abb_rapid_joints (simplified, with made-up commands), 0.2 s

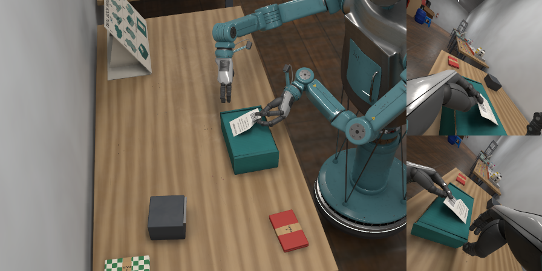R joints 80 24 -52 72 77 -76 -25, 629 -110 932, 0 0 -100, 47 88 0, 31, tips 15 24 125, 21 70 126, 4 70 126. L joints 45 -3 -67 94 -48 -105 161, 559 8 904, 95 -19 -24, -17 -98 9, 0, tips 13 -52 120, 23 -43 123, 5 -64 126. Torso joints 233. Base. Camera 1107 1190 2119, -19 -68 -71, -94 34 -7
T_ROB_R: MoveAbsJ [80.2,24.2,-51.5,71.6,76.7,-76.3,-25.2], v10, fine, tool0;
T_ROB_R: g_MoveTo 31.0;
T_ROB_R: Set_thumb [15.3,24.0,124.6];
T_ROB_R: Set_index [21.2,69.8,125.7];
T_ROB_R: Set_middle [4.0,70.1,125.5];
T_ROB_L: MoveAbsJ [44.5,-2.8,-67.3,93.6,-48.0,-104.8,161.1], v10, fine, tool0;
T_ROB_L: g_MoveTo 0.0;
T_ROB_L: Set_thumb [12.9,-52.3,120.2];
T_ROB_L: Set_index [23.1,-43.0,122.9];
T_ROB_L: Set_middle [5.4,-64.4,125.9];
Set_torso [233.0];
Set_base [0.0,0.0,0.0];

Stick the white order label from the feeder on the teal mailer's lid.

T_ROB_R: g_MoveTo 31.1;
T_ROB_R: Set_thumb [15.5,23.7,124.8];
T_ROB_R: Set_index [21.2,69.2,125.4];
T_ROB_R: Set_middle [4.1,70.3,125.6];
T_ROB_L: MoveAbsJ [45.5,-2.1,-69.1,93.5,-46.4,-105.9,162.6], v40, fine, tool0;
T_ROB_L: Set_thumb [20.2,-58.4,117.5];
T_ROB_L: Set_index [19.1,-34.8,118.5];
T_ROB_L: Set_middle [5.4,-63.7,125.7];
Set_base [0.1,0.1,0.0];
